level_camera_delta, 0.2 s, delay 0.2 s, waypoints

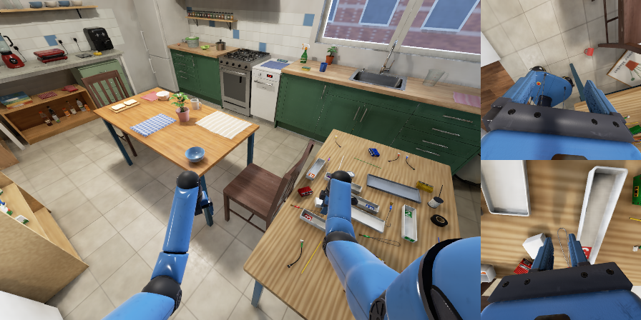R 417 803 513, 0 100 1, -36 1 -93, 31. L -174 701 415, 1 100 2, 92 -1 40, 94. Base. Camera 853, 0 68 74, 100 0 0

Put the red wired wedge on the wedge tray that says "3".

R501526498 L500500500 B500500500
